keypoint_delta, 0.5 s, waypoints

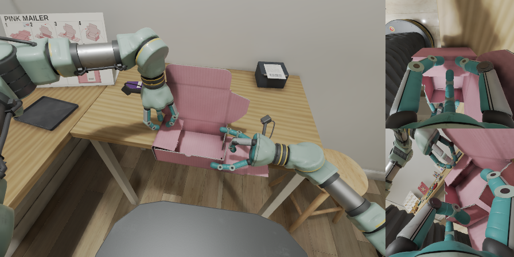R 82 446 342, -96 3 27, 8 98 16, 96, tips 0 27 99, 66 31 147, -59 33 150. L -100 442 421, 1 100 -1, -31 1 95, 25, tips 0 21 147, 18 -10 147, -17 -10 147. Base. Head 8 48. Camera 1338, 0 75 67, 100 0 0

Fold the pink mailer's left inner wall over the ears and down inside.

R501505501501506504500498496t500499499i496512497m502500500 L510500499503500480491501519t500488500i491505500m509505500 B500500500
